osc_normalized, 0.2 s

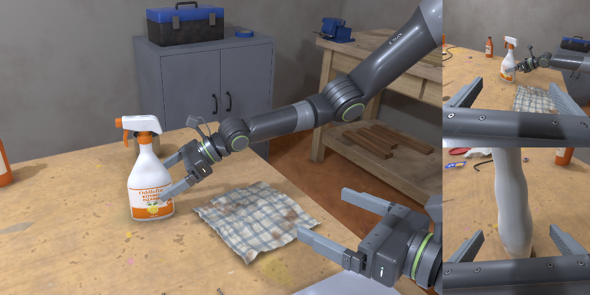R 731 -469 869, 83 -21 -51, -24 -97 0, 110. L 601 -58 1014, 29 -95 -7, -95 -29 6, 110. Camera 943 256 1363, -40 -78 -47, -89 46 0

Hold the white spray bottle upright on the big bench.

[0.122, -0.041, -0.028, 0.000, 0.000, 0.000, -0.49, 0.000, 0.000, 0.000, 0.000, 0.000, 0.000, -1.00]
